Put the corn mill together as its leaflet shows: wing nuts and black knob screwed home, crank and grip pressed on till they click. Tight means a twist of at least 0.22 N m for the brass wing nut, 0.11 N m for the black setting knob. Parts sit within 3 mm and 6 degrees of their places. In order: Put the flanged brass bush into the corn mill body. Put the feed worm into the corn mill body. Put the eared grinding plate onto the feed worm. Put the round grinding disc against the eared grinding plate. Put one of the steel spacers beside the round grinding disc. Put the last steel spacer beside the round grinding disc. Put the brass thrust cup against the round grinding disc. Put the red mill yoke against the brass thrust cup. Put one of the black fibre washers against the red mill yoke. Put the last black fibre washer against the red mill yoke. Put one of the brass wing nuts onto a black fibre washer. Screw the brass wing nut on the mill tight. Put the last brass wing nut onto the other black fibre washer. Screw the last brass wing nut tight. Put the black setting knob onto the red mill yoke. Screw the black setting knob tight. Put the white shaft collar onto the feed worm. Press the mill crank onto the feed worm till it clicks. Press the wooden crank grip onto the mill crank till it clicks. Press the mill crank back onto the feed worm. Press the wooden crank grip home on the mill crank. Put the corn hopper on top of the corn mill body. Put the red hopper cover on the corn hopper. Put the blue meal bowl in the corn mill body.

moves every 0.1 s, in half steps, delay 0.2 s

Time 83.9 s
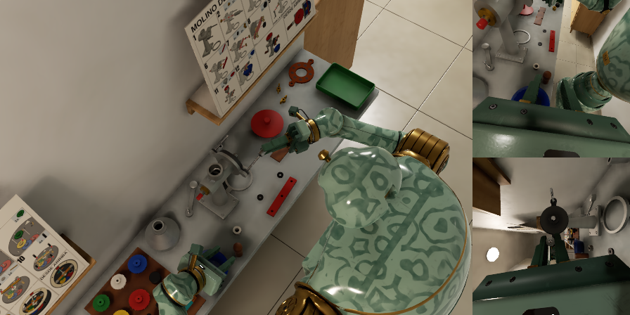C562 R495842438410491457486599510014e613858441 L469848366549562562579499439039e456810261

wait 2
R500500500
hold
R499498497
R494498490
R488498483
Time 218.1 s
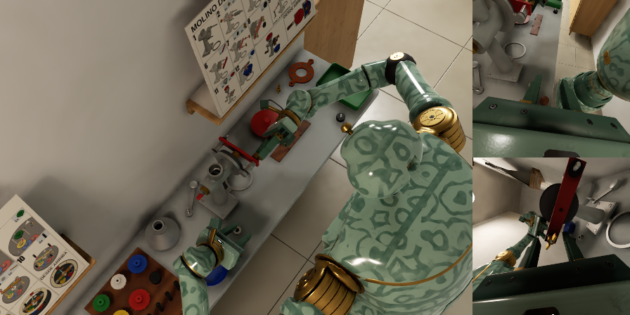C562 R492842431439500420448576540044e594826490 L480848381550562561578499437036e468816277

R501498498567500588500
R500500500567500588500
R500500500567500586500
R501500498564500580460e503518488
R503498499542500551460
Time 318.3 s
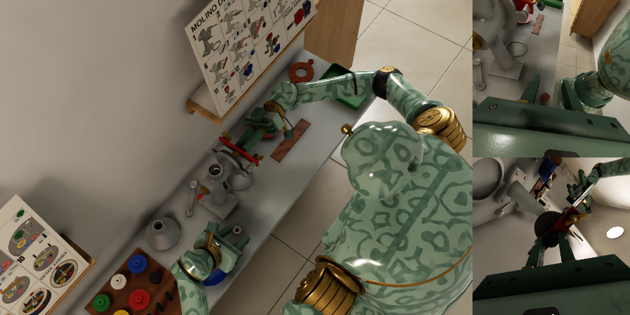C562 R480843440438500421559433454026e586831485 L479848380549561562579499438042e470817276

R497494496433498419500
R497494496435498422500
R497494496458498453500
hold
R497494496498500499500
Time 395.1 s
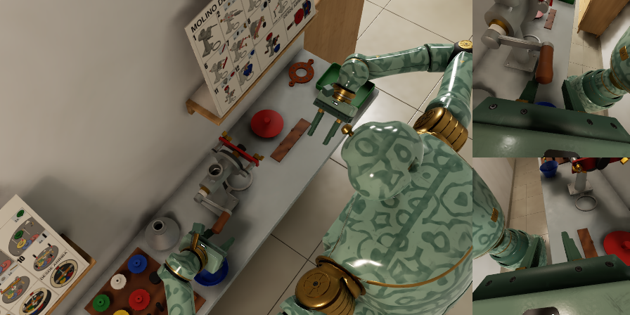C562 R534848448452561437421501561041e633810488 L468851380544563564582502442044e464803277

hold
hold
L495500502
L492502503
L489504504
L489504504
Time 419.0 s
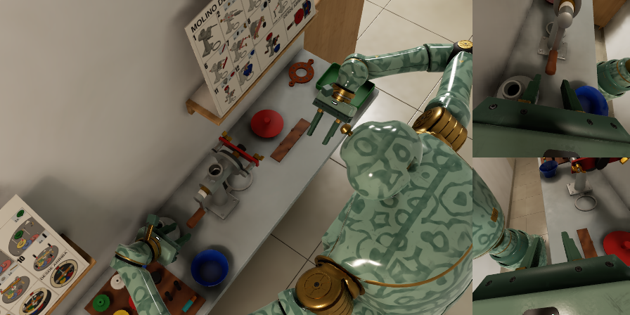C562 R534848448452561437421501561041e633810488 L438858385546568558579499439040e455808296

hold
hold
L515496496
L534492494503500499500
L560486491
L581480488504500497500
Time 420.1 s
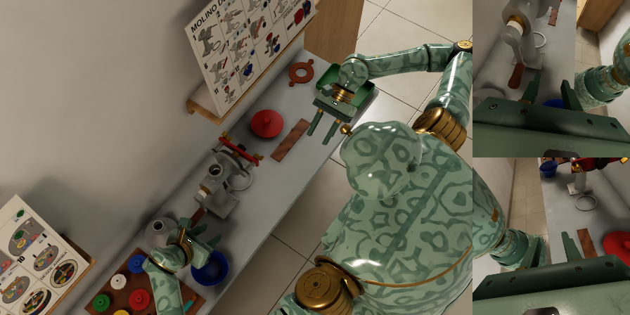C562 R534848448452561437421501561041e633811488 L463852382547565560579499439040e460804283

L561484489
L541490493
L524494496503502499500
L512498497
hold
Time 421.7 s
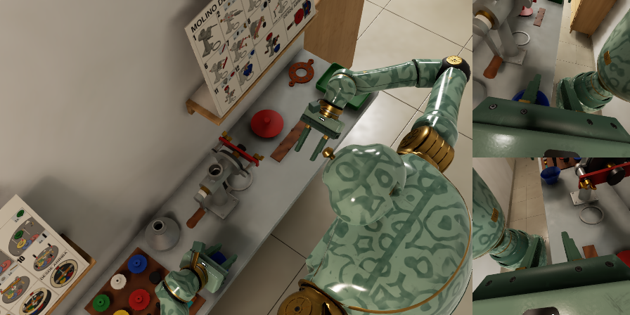C562 R523848434452561437421501561041e621810473 L469848365549562562579499438040e453802261

L502498501 B500550500
B500544500
B500535500
B500525500
B499514500
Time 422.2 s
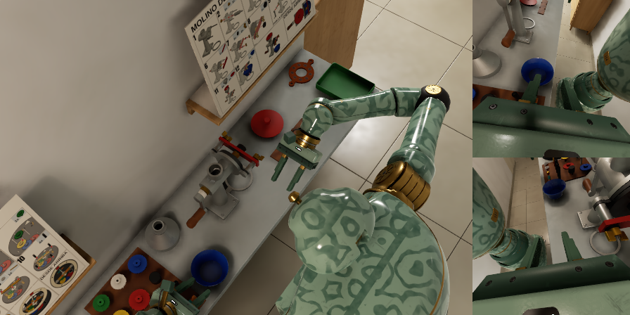C562 R505848410452561437421501561041e603811448 L451848342549561562579499438040e435802236

hold
hold
hold
hold
hold
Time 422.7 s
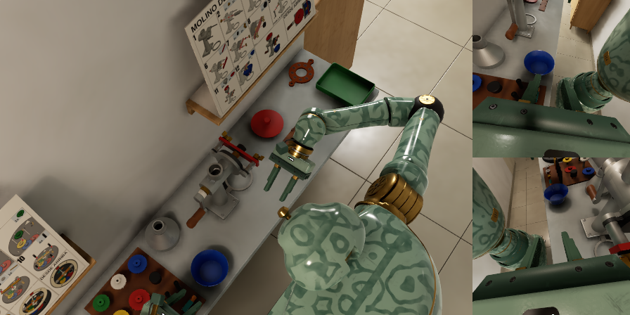C562 R502848406452561437421501561041e601810445 L448848338549561562579499438040e433802233

hold
hold
R492498494504498500500
R483496485511494501500
R468494474520490501500
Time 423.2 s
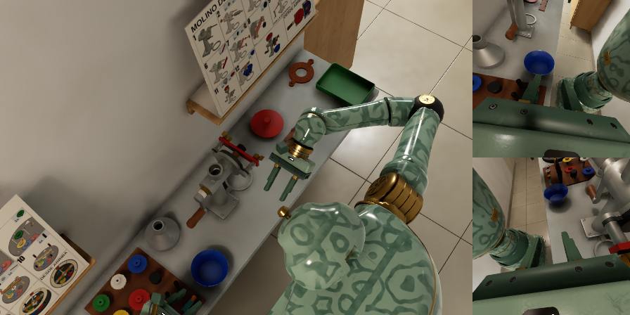C562 R502848406452561437421501561041e601810446 L448848338549561562579499438040e433802233

R455490465529488500500
R446488461532486502500
R446488461532486502500
R444486460533484500500
R444486460533484500500
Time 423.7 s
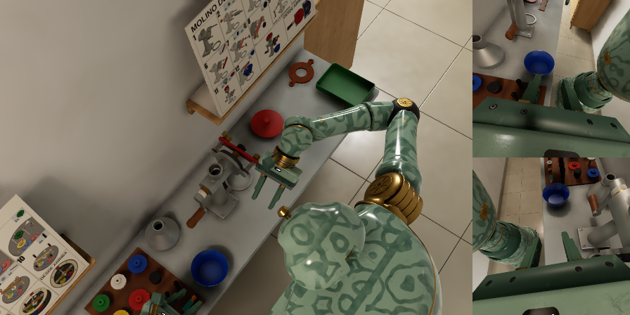C562 R493846399457572446415489552041e585818449 L448848338549562562579499438040e433802234

R445488462532484502500
R443490466533484500500
R439494475532482498500
R437500483529480496500
R435506493528480493500
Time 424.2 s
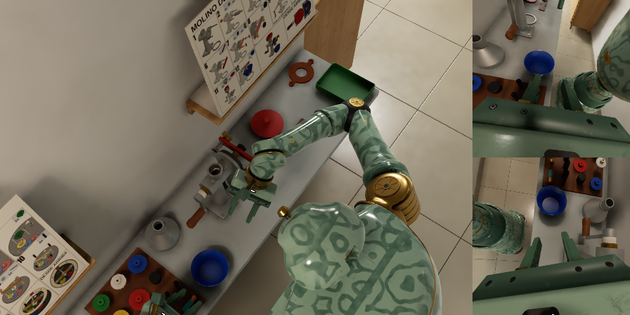C562 R476844388464587467408474530041e547815449 L448848338549562562579499438040e433802234

R432508498527478491503
R428510501527478491500
R428510501527478491500
R429510504527478491500
R429510504527478491500
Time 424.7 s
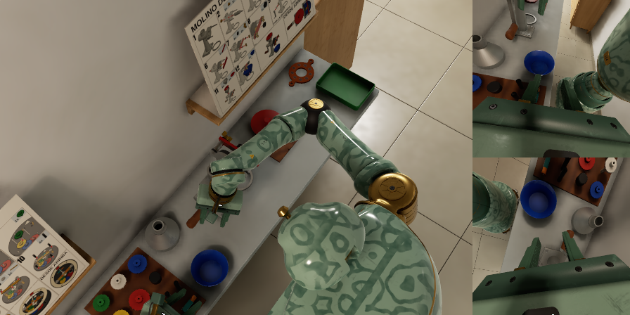C562 R457846386476596485403477504044e523803440 L448848338549562562579499438040e433802234

R428510501527478491500
R427510500528476492500
R428510503527476491500
R429510504527478491503
R431512505526480492500
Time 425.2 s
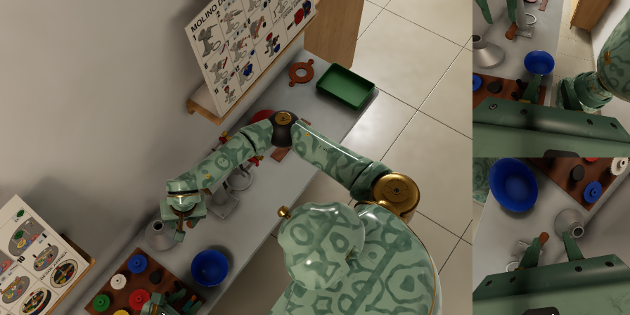C562 R439849387486599504403487481044e507794426 L448848338549562562579499438040e433802234

R438516504523480493500
R460522505515486496500
R481528507
R495522506
R498512504
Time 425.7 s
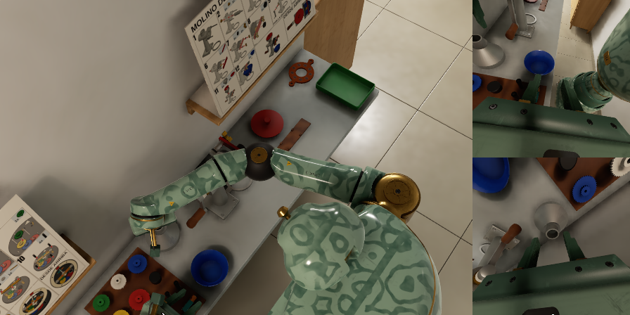C562 R422853389491597524407501462047e494793402 L448848338549561562579499438040e433802234

R500504500500500500500
hold
hold
hold
R502508505
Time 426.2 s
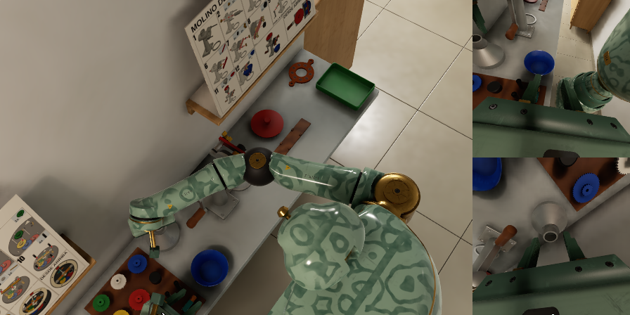C562 R422856389491597524407501462047e494794401 L448848338549561562579499438040e433802233

R500518509
R498528513
R499532511
R499524506
R500512504
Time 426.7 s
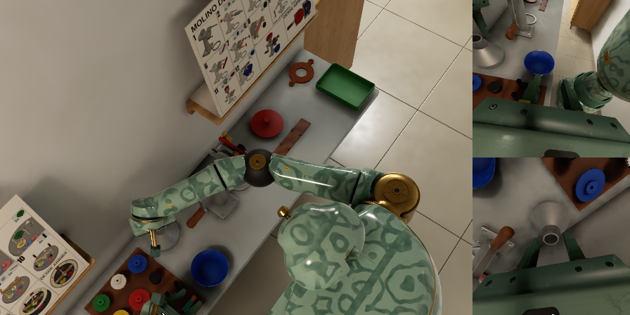C562 R421860391491597524407501462047e494796402 L448848338549561562579499438040e433802233

hold
hold
hold
R501498498500500500460
R501498498500500500460
R500500500500500500464
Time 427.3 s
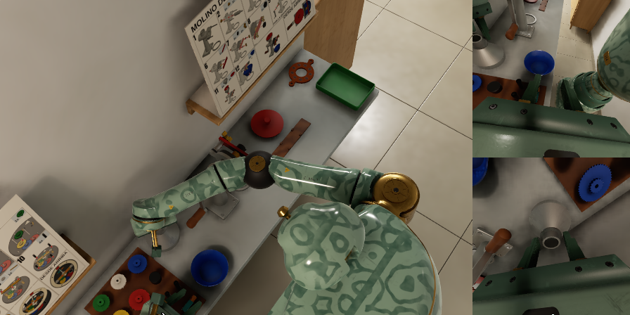C562 R421863392491597524407501462047e494798402 L448848338549561562579499438040e433802234

hold
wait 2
R502486501 L509496509508498493500
R503470499e501490507 L516492517516496485508
R501450498496502503500 L524490520521494479500
R499436497492504507500 L529488523525494476527
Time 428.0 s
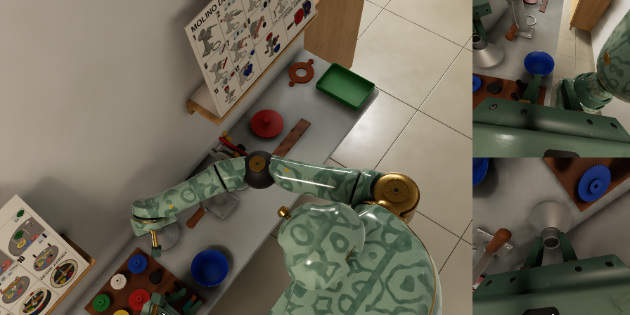C562 R421861392491597524407501462031e494797402 L450848339551557565579499439043e433803233

R497432496485506513500 L530488525526494475500
R498440495478508518500 L529488527526494473528
R499448493472510522500 L529488527528494474500
R504454491472510522500 L528488525526494475506
R517468488470510521500 L526492524518496482500
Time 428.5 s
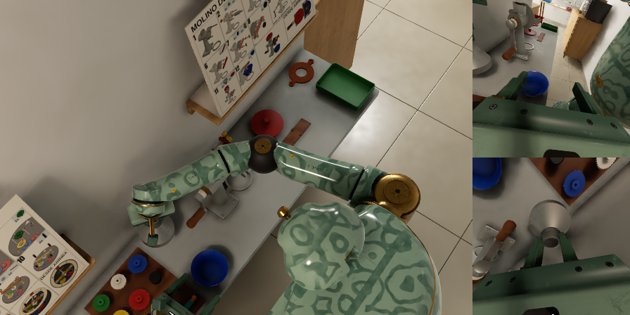C562 R421846391481598512406486468031e499791414 L457845346557528577582494442104e434810235

R527484484470510521500 L524496525510498489500
R537496482468510520500 L515498519504498495500
R545504480467510517500 L508500511
R548508479468510516500e560570547
R548510479466508515500
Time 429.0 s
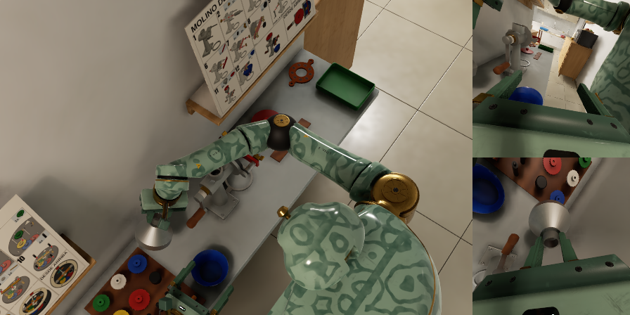C562 R426840387464593489409463483031e509798428 L462844352557512581582491444110e434816238

R548510479466508515500
R548508479464508514500
R548508479464506514500 L503498499
R548508479464506514500
R550506480465506512500
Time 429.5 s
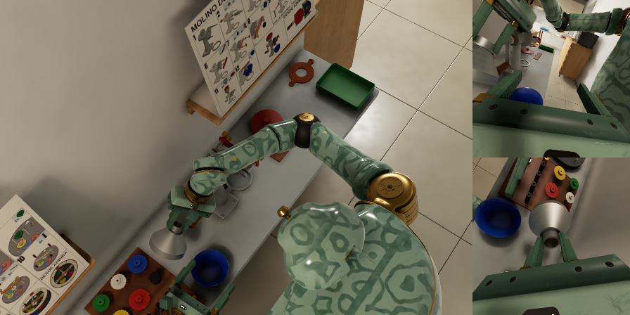C562 R439843382450579465414448504031e526816438 L462844352557512582582491444110e433816238

R551506478465504512500
R548506479465502512500
R552508476464500509500 L499498502502500501500
R556512471463496507500
R559514470464492505500
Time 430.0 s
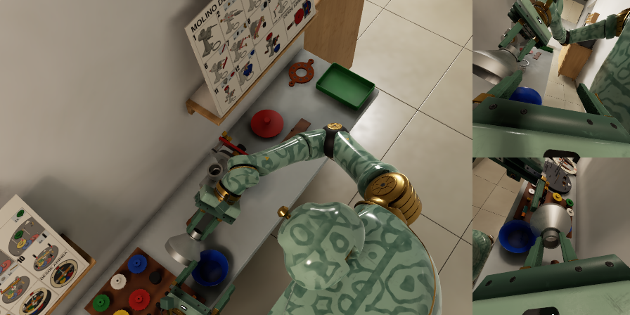C562 R451844377438557446423443529031e546834439 L463844352557512581582490444108e434816238

R556510471464492505500
R553508472463492507500
R552506476463494509500
R549504481465496508500
R538502485472498507500
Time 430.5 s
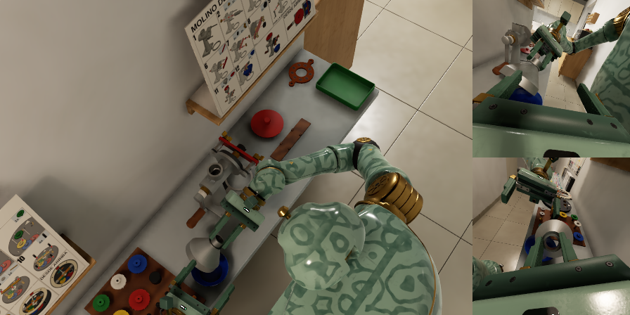C562 R465846371435531430426451547031e567846434 L462844352557512581582491444110e433816238

R522502491482500505500 L501500498
R512500494
R506500496497498501500
hold
hold
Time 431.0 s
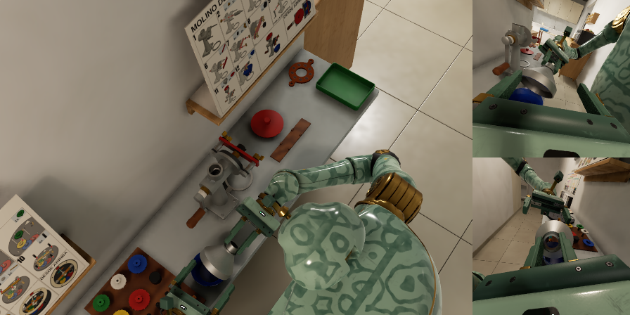C562 R474846368435512425428458555031e579851428 L462844352557512581582492444110e434817238

R500498500
hold
hold
L502504505507502495500
L504508511511506490500
L504514515518512486500
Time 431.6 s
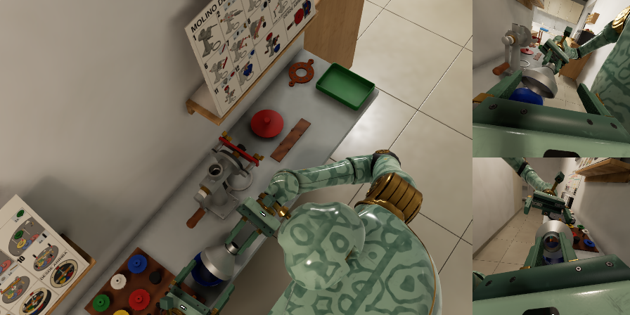C562 R474846368436512424427459555031e579851428 L463844352557509581582492443110e434818239

L505516518522514482500
L505516518525512481500e505556545
L507516519525512481500e508554548
L505518518524512483500
R501498498499500502500 L508518520522514482500
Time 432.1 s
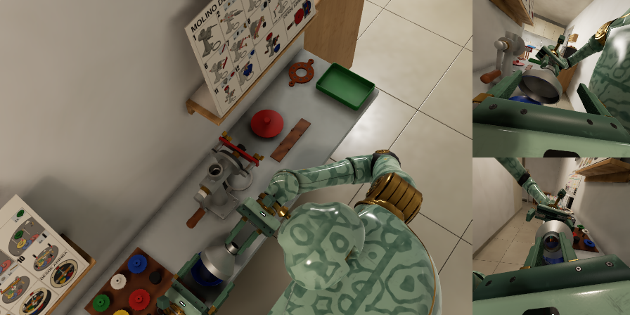C562 R474846368436512425427459555031e579851428 L463848357566484574574492433110e435832249

L510516520522516482500
R500500500500500500500 L498500499500500500500
R499498502
hold
hold
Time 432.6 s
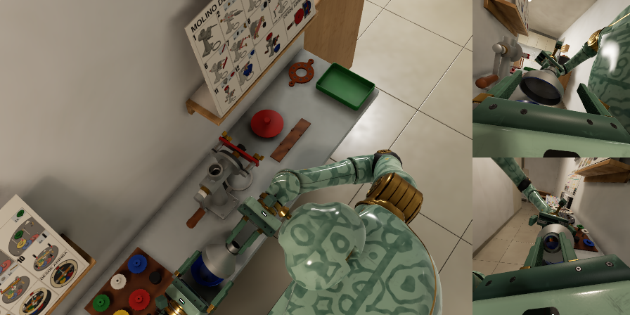C562 R475846369435512425428458555031e580850428 L463849358566475571572494430110e436836253

hold
hold
L501498494493498505500
L501492489487494509500
L501482485481490513500
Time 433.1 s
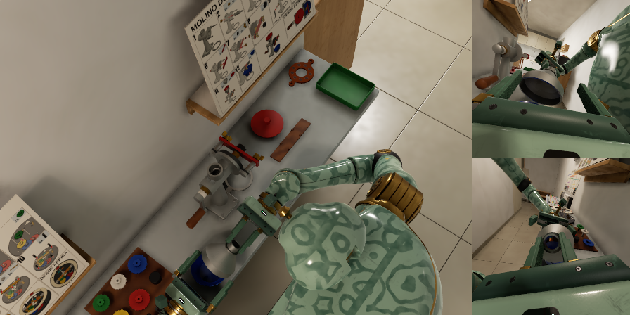C562 R474846369435512425428459555031e580850428 L463850358567478571572493431110e436836252

L502482483478488514500
L501482480476488517500
L500486478476488517500
L499488479480490515500
L500490487484492510500
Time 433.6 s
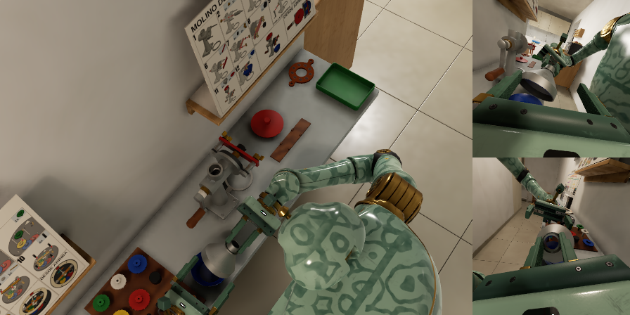C562 R474846369435512425428459555031e580850428 L463846354561499579579491439110e434825243

L499494493490496506500
L500498496496498505500
hold
hold
hold
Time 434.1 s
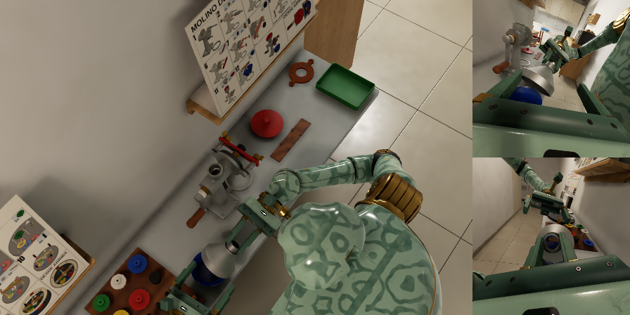C562 R474846369435512425428459555031e580850428 L463844351556512582583491445110e434816237

R500480500495502497500 L489476499500496491500
R498464499488504492500 L477452498500490482500
R496470500482506487500 L468434498501484476500
R495486502476508482500 L467430500500484473500
R494494504472510480500 L481448511501488480500
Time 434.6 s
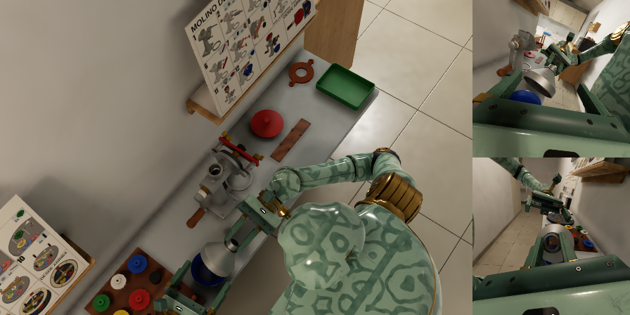C562 R474841369434511426427467560031e579850429 L458835351551506586585481451110e435813235

R494494504470510479500 L498472519
R494494504470510479500 L504488515502496496500
R494494504472510480500 L503494508
R495492502472508480500
R494490504469508481500
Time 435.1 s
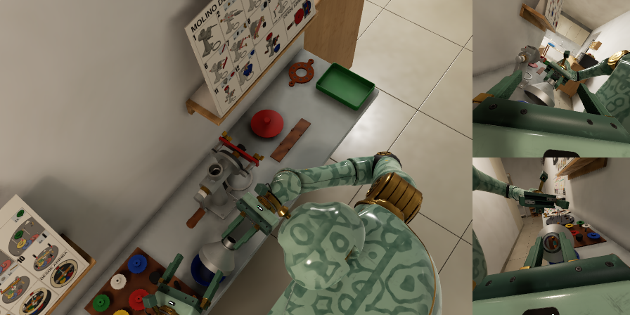C562 R472840370429505430430500571031e580852426 L456828354546501589586473456110e434812235

R494490504469508481500
R495490502469508481500
R495488502471508482500
R494488504469506481500
R494486504468506483500
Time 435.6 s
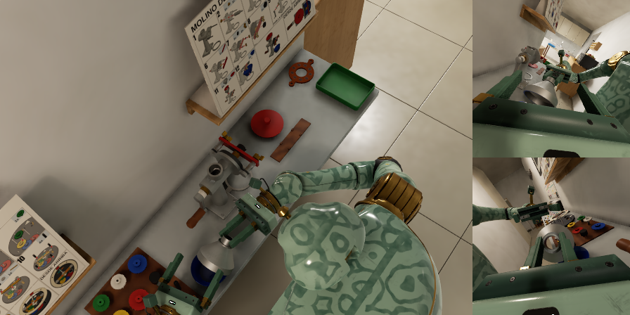C562 R470838371425500434438533571031e580854424 L456828354546501589586473456110e434812235

R494484504468506483500
R494484504468506483500
R494486504470506483500
R494486504468506483500
R494486504468504484500
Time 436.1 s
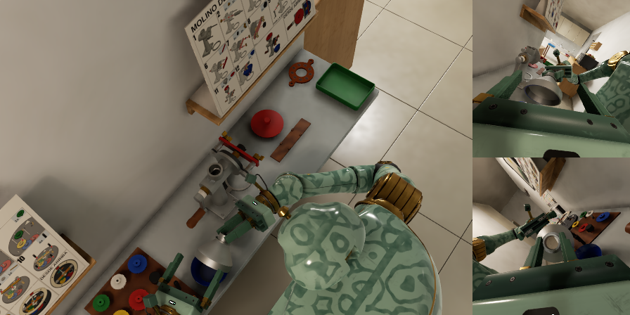C562 R468834372422496438448560562031e580855422 L456828354546501589586473456110e434812235

R495484502468504484500
R495486502468504484500
R494484504468504484500
R494484504467504486500
R494486504467504486500
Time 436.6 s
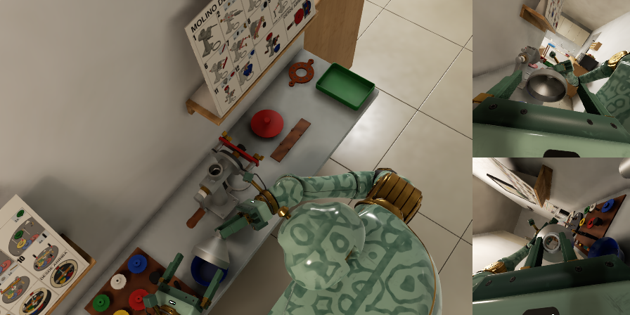C562 R467831373418491443462583542031e579858418 L456828354546501589586473456110e434812235

R496486505467504486500
R496486503470502488500
R496490503475502488500
R497494501484502492500
R498496499
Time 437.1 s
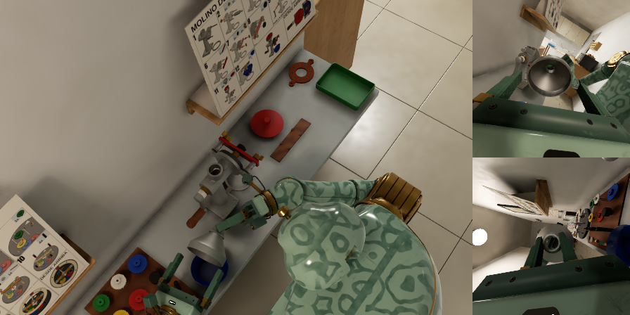C562 R465827374415487449475595516031e578862411 L456828354546501589586473456110e434812235

R500496500497500501500
hold
hold
R501498498500500500500
hold
hold
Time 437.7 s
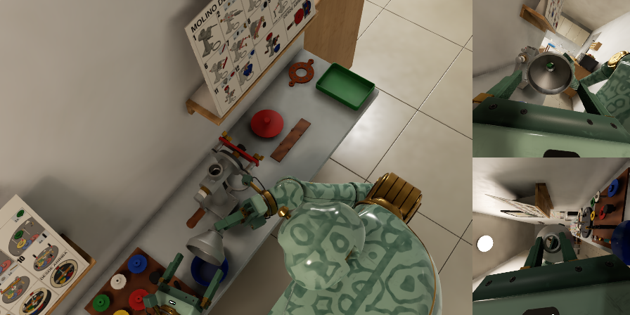C562 R465827374415486450477597511031e578863409 L456828354546501589586473456110e434812235

L505500509501502498500
L508502520
L511502528503500499500
L515500529
L513498524
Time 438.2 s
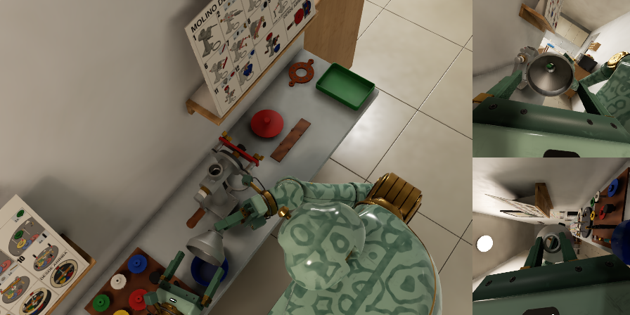C562 R464827374415486450478597512031e578863409 L457828357547500588585473455110e433815238

L509498518500500500500
hold
L504500502
hold
L501498498500500500460
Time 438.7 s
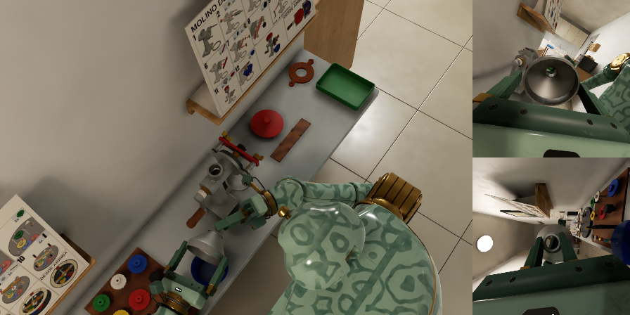C562 R464827374415486450478597512031e578863409 L459828362547499589585473455110e432818242

L500498500500500500460
L500500500500500500460
L500500500500500500490
L501498498500500500490
L503498499500500500490
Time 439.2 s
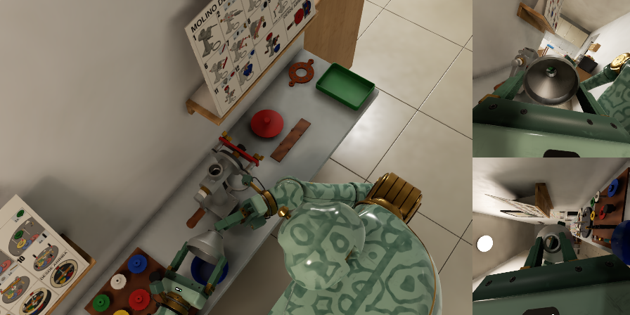C562 R464827374415486450478597512031e578863409 L459828362547499588585473455099e432818242

hold
hold
R500500500 L500500500
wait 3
R501498498500500500516
hold
hold
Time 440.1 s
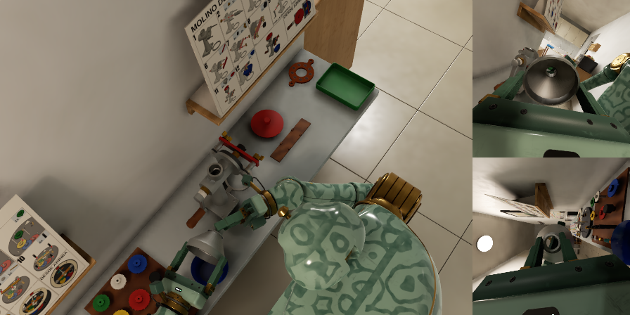C562 R465827374415486450478597511031e578863409 L459828362547499589585473455099e432818242

R502500501
R507500503
R516502508
R532504516502500501500 L498498495
R548508525504500500500 L494498484
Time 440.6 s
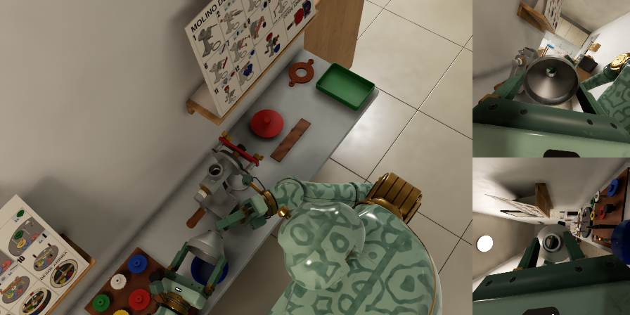C562 R465827374415486450478597511047e579863410 L459828362547500588585473455099e432818242

R549510528511498501500 L493498483
R539512525521494501500
R529514523532492502500
R524514520536492504500 L500500500
R522514519536492504500
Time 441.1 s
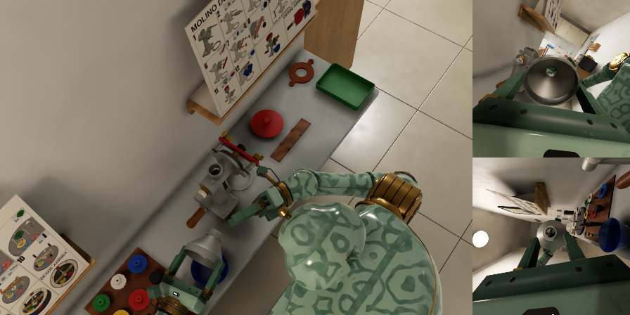C562 R475829381415491448477595520047e591856415 L458828359547500589585473455099e433817240

R522514519537492502500
R521514521539490503500
R521514521539488503500
R521514521536488504500
R522516519536488504500
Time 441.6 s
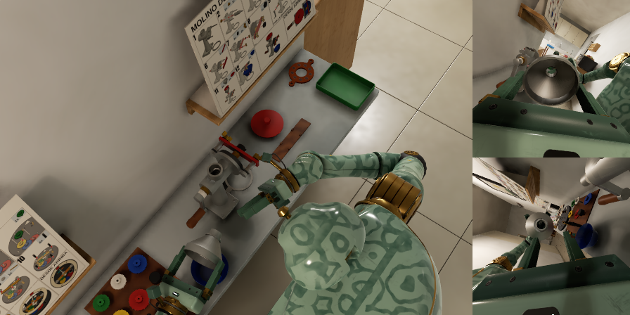C562 R482834387420509440470581551047e596845428 L458828359547499588585473455099e433817240

R524514520536486504500
R524514520536484504500
R523516522535484506500
R523514522533484505500
R524514520533482505500
